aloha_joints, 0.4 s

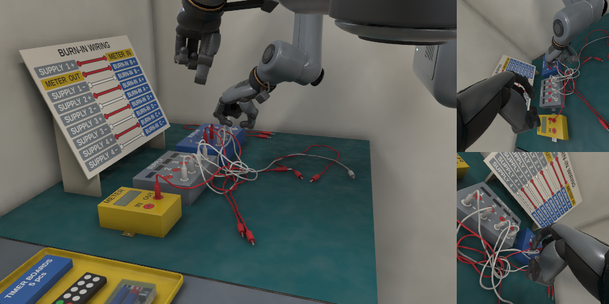R joints 100 55 -128 130 35 -80 120, 502 -168 134, 5 -34 -94, 97 -19 12, 7, tips 17 30 107, 25 63 109, 6 44 75, -13 40 67. L joints 51 79 -46 136 77 -51 8, 502 99 293, 17 -1 -99, -48 87 -9, 7, tips 17 -30 108, 25 -63 109, 6 -44 75, -13 -40 66. Torso joints 702. Base. Camera 252 762 424, 26 -90 -35, -96 -28 0
[0.898, 1.384, -0.803, 2.369, 1.352, -0.898, 0.138, 0.08, 0.017, -0.030, 0.108, 0.025, -0.063, 0.109, 0.006, -0.044, 0.075, -0.013, -0.040, 0.066, 1.739, 0.957, -2.234, 2.275, 0.618, -1.389, 2.098, 0.08, 0.017, 0.030, 0.107, 0.025, 0.063, 0.109, 0.006, 0.044, 0.075, -0.013, 0.040, 0.067, 0.702, 0.000, 0.000, 0.000]

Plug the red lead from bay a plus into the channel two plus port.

[0.900, 1.383, -0.802, 2.368, 1.353, -0.899, 0.138, 0.08, 0.017, -0.030, 0.108, 0.026, -0.063, 0.109, 0.006, -0.044, 0.075, -0.013, -0.041, 0.066, 1.667, 0.839, -2.146, 2.237, 0.877, -1.672, 2.221, 0.08, 0.017, 0.030, 0.107, 0.025, 0.063, 0.109, 0.006, 0.044, 0.075, -0.013, 0.041, 0.067, 0.701, 0.000, 0.000, 0.001]
